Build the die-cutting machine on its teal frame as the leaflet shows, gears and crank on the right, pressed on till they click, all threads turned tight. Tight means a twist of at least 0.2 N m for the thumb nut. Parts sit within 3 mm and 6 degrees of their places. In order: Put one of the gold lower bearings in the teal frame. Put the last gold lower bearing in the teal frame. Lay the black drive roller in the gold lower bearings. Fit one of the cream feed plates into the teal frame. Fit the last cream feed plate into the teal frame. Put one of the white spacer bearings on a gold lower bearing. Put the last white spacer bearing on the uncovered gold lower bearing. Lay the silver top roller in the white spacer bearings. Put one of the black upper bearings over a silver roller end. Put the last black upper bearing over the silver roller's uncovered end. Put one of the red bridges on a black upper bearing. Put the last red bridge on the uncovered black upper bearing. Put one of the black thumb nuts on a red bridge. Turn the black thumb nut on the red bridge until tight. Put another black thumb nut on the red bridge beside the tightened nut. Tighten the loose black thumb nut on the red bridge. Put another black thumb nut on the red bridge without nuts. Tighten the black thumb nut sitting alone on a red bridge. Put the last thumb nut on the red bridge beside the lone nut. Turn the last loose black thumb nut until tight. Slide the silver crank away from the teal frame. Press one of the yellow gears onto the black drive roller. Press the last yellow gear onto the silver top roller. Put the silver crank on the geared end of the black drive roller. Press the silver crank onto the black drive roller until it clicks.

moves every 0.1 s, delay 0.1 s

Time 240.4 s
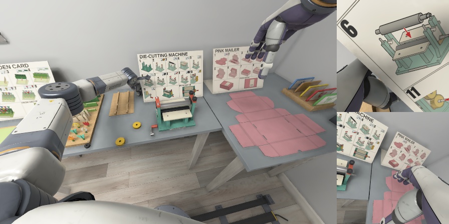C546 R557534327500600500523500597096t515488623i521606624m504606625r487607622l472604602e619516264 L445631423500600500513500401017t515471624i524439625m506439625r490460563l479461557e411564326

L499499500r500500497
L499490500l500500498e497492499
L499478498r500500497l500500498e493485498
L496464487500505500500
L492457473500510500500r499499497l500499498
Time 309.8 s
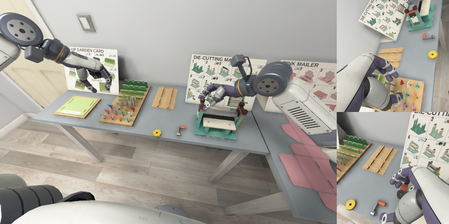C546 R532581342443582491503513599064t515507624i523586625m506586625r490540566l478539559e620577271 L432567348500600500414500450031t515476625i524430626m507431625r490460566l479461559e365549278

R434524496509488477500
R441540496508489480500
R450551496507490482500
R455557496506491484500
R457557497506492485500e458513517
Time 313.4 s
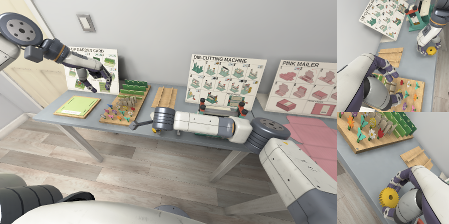C546 R484618338499600502474497597036t515521624i524571626m506571625r490541558l479541553e574581300 L432567348500600500414500450031t515476625i524430626m507431625r490460566l479461559e365549278

R500430500t502521495r499501499l500501499
R504432500499500501500
R513436501499502504500
R534452503497504512500r500502499l500500499
R555471505496506520500e562512477
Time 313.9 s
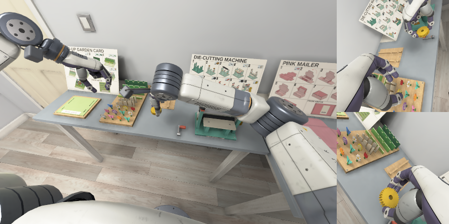C546 R487585338495600502476497597036t515521624i524571626m506571625r490542556l478542551e574563305 L432567348501600500414500450031t515476625i524430626m507431625r490460566l479461559e365549278

R570488506496508526500
R575497505496509528500
R575503504495509528500
R573503505495509527500
R571503505495509527500
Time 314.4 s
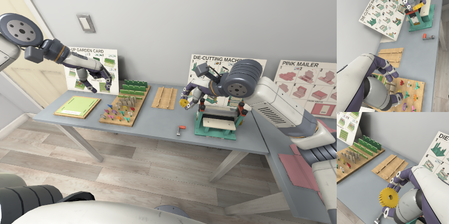C546 R520580341452588499491497600036t515521624i524571626m506571625r490543556l478542551e607577284 L432568348500600500414500450031t515476625i524430626m507431625r490460566l479461559e365549278

R573503505495509528500
R574504505496509528500
R573504504496509528500
R571504504496509528500t503521495
R571504505495509528500
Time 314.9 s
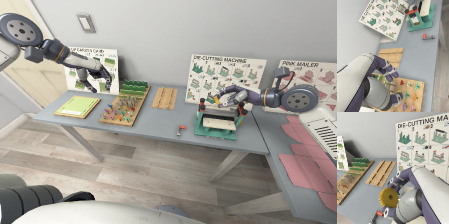C546 R555580343417555504507504600036t515521624i524571626m506571625r490543556l478542551e626587251 L432568348500600500414500450031t515476625i524430626m507431625r490460566l479461559e365550278

R571505505495509528500
R570506504495508527500e500512474
R566513503496508526500e495516482
R559523503497507524500e490521489
R540542502497505517500
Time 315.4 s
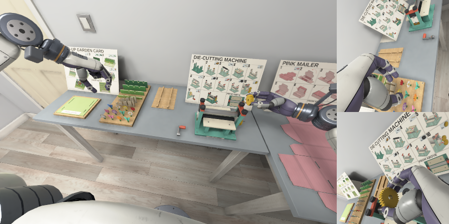C546 R590583345402513515517517597036t515521624i524571626m506571625r490543556l478542551e628593235 L432567348500600500414500450031t515476625i524430626m507431625r490460566l479461559e365550278

R521554502498503510500
R506552501
R500540500
R499525500
R499517500
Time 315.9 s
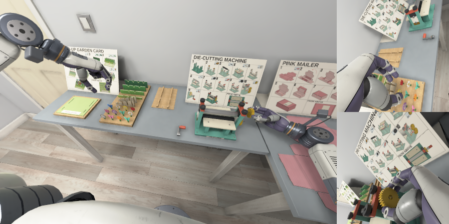C546 R599604346402500519518521596036t515521624i524571626m506571625r490543556l478542551e621605233 L432568348500600500414500450031t515476625i524430626m507431625r490460566l479461559e365549278

R499508500
R499503500
hold
hold
R496500500501500501500
R492500501502501502500
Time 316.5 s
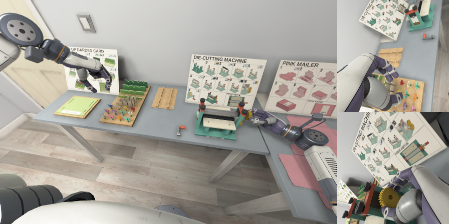C546 R598607346402500519518521596036t515521624i524571626m506571625r490543556l478542551e619607234 L432568348500600500414500450031t515476625i524430626m507431625r490460566l479461559e365549278

R489500501502501502500
R489500502
R489500501
R491500502
R494500501
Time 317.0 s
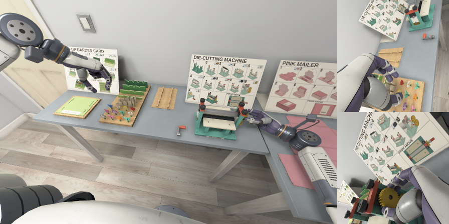C546 R593607346402498520519519596036t515521624i524571626m506571625r490543556l478542551e617609233 L432568348500600500414500450031t515476625i524430626m507431625r490460566l479461559e365549278

hold
hold
hold
R496500501t503526493i498486496m499488496
R493500501t504538486i498479493m499482493l501500501
R493500501t505540484i497478493m499481492
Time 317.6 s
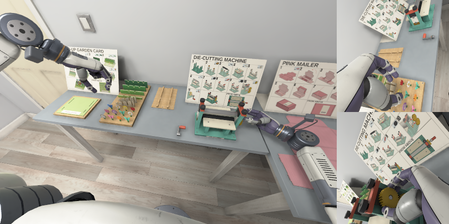C546 R592607347402498520519519596035t515521624i524571625m506571625r490543556l478542551e617609233 L432568348500600500414500450031t515476625i524430626m507431625r490460566l479461559e365549278

R493500501t505542484i497478493m500480493
R492500501
R490500501
R488500502
R485500502e500500500
R482500502
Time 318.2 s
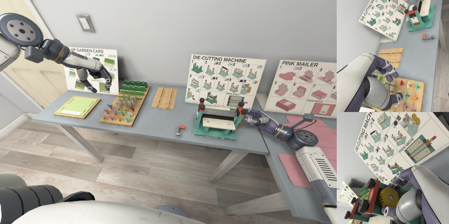C546 R591607347402498520520519596034t516521624i523571625m506570625r490543556l478542551e616610233 L432567348500600500414500450031t515476625i524430626m507431625r490460566l479461559e364549278

R481499502
hold
R483500502
R489500501
R496499500
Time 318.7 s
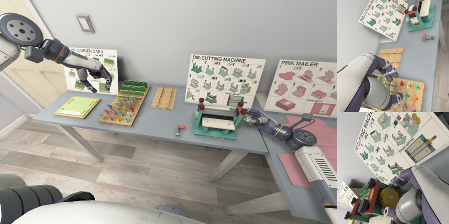C546 R590607347402498521520519596034t516521624i523570625m506570625r490543556l478542551e616609233 L432567348500600500414500450031t515476625i524430626m507431625r490460566l479461559e363549278

R503499499
R508500498
R507500499t504542483m499480492
R506500499
hold
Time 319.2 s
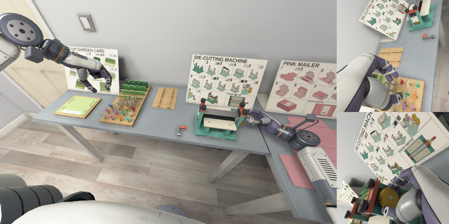C546 R593607346402498520519519596035t516521624i523570625m506570625r490543556l478542551e618609233 L432568348501600500414500450031t515476625i524430626m507431625r490460566l479461559e365549278

hold
hold
R501500500
hold
hold
hold
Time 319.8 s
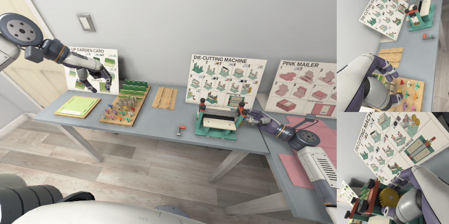C546 R593607347402498520519519596034t516521624i523570625m506570625r490543556l478542551e618609233 L432568348500600500414500450031t515476625i524430626m507431625r490460566l479461559e365549278

R502500499t502527493i499487497m500487496
R504500499t500505500i500498500m500498500
R505500499t500498500i500502500m500502500
Rt500497500i499504500m500503500
R503500499t500498499
hold
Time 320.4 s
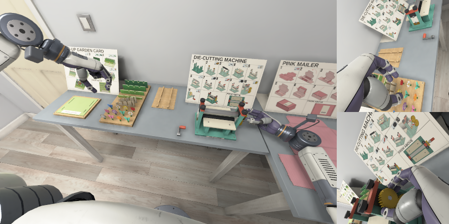C546 R594607346402498520519519596041t516518625i523574625m506573626r490543556l478542551e618609233 L432568348500600500414500450031t515476625i524430626m507431625r490460566l479461559e365549278

Ri500498500
R501500500
R502500500
R503499500
R503499499
Rt500499500r500499501
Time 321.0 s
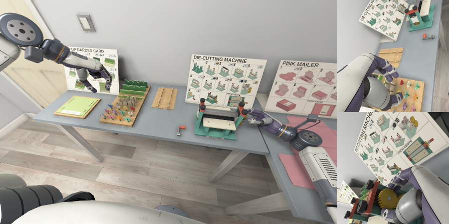C546 R595607346402498520519519596041t516517624i523573625m506574626r490543556l478542551e618609233 L432568348500600500414500450031t515476625i524430626m507431625r490460566l479461559e365549278

R501500500t500501501r500498503l500499502
Rt500502501i500501500r500496504l501498505
Rt500503500r500498506l500499503
Rr500500504
Rr500500502l500500502
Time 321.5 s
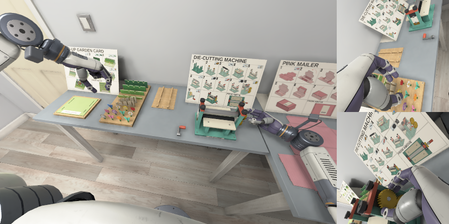C546 R595607346402498520519519596040t516518625i523573625m506574626r490540561l479540555e618608233 L432568348500600500414500450031t515476625i524430626m507431625r490460566l479461559e365549278

R499500500t499501500r500500502
Rr500500502
R499500500r500500502l500500502
Rr500500502
hold
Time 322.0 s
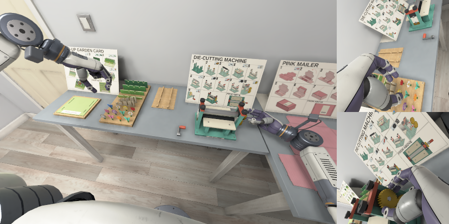C546 R595607346402498520519519596039t515520624i523574625m506574626r490540565l478540558e618608233 L432568348500600500414500450031t515476625i524430626m507431625r490460566l479461559e365549278

hold
R507491499t500502500i500499500m500499500l501499501
R514478498t500508499i500496500m500495499r500500499l501499500
R513457498t501509498i500496499r500500498l501500499
R503442499500499498500t501509498i500495499m500495498r500500497l500500498
R487436500499499491500t500504499m500497499r500500501l500500501
